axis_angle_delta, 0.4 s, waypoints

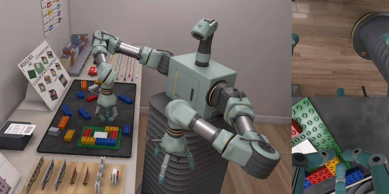R 389 -222 70, -4 -6 -100, -100 6 3, 16, tips 0 -18 144, 12 6 144, -14 9 144. L 373 258 133, 0 0 -100, 0 -100 0, 142, tips 0 82 147, 71 -41 147, -71 -41 147. Base. Camera 926 828 843, -52 -71 -48, -83 55 8

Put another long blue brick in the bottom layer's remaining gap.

right position: 4.4 -16.3 -1.0; rotation: 0.47 -0.24 0.85 7.1; gripper: 5.9; thumb: 0.0 -1.9 0.2; index: 2.1 1.2 0.3; middle: -1.8 1.1 0.3
left position: 0.0 -0.1 0.0
base: 0.0 0.0 0.0
